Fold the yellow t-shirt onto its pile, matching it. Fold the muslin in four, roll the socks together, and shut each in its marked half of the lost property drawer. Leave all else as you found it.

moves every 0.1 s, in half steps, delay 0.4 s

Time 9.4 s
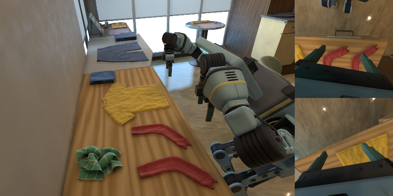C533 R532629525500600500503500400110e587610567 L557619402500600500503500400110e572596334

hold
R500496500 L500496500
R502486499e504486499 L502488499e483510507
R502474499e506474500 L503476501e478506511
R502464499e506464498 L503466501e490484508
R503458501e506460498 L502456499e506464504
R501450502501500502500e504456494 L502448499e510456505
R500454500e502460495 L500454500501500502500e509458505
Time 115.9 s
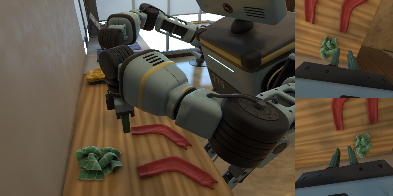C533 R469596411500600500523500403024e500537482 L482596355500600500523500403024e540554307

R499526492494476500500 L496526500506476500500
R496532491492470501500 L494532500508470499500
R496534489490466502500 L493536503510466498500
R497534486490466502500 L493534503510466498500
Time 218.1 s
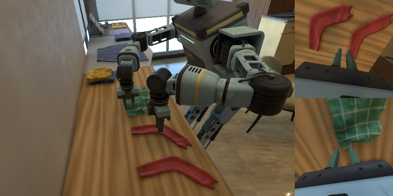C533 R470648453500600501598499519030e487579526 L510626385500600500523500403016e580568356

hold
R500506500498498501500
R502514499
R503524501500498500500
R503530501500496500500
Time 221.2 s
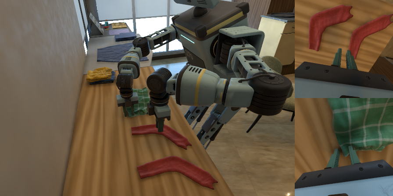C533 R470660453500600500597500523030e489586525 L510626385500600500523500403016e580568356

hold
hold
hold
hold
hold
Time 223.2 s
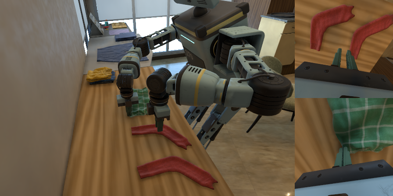C533 R470660453500600500597500523002e489586525 L508626388499600504523504403031e579569356

R503488501502500495500 L472516560526504507500
R504488500500500496500 L474518560527502509500
R503486501500500496500 L477518556527502509500
R503484503502500495500 L478518554526504507500e484510504
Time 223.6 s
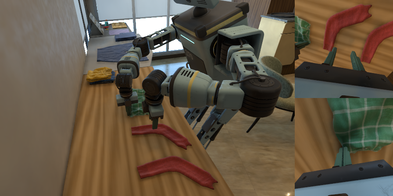C533 R470659453503600500597497523002e489586525 L503629399496598519521520404045e576570357

R503484503499500492500 L479520551526504507500
R503484503496500489500 L479522551526502507500
R504480505493500483500 L481524555526502507500
R507476506490500480500 L481528557525502509500
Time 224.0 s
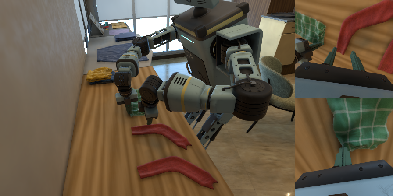C533 R471655453507600502597493523002e489585525 L497633414491591541516542411045e571574358

R507472508489500477500 L483532556525502509500
R509468512488500475500 L484532553526502507500
R510466513488502475500 L486534551526500507500
R510464513486502475500 L489536547524500508500
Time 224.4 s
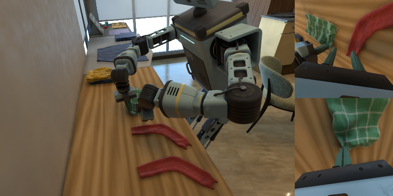C533 R472651454518598497596483523002e487585528 L492638425487581558512559420045e567580360

R509470512490500480500 L492530535520502507500
R506476509492500486500e495494515 L494520524515502505500
R503488503497500493500 L498512512508500503500
hold
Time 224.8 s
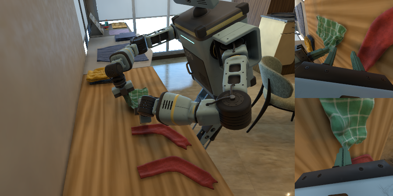C533 R474643457536592487591468525002e485586535 L489646436483567572508574433045e564588363

hold
R500500500
L501500502500500500519
L498502507
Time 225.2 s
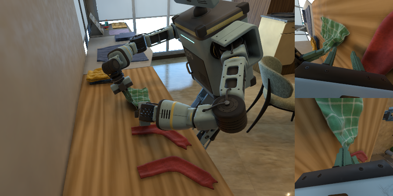C533 R475640458542589484589463526002e484585536 L488649440482562577505579438045e564592364

L494506513500502500500
R500500500499500498500 L491510521499504503500
L489510528500504504500
L489508532500502504500
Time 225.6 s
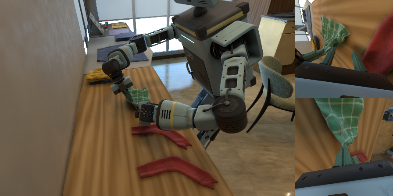C533 R475640458542590484589463526002e484585536 L488649440482561577505579438064e564592364

L491506532499502503500e476502509
L492504535499502503500
L492502535
L494500535
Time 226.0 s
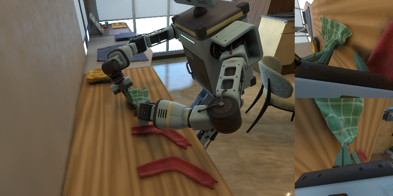C533 R475640458542589484589462526002e485585536 L486651446482561577502578438064e560595367

L494502535
L494502535
L496500534
L498500527
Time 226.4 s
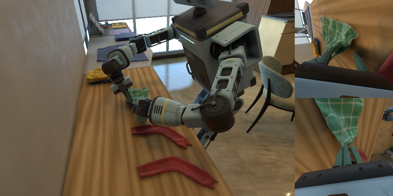C533 R475640458542589484589463526002e484585536 L485651452482561577501578438064e556595368

L498500518
L497500510
hold
L500500500
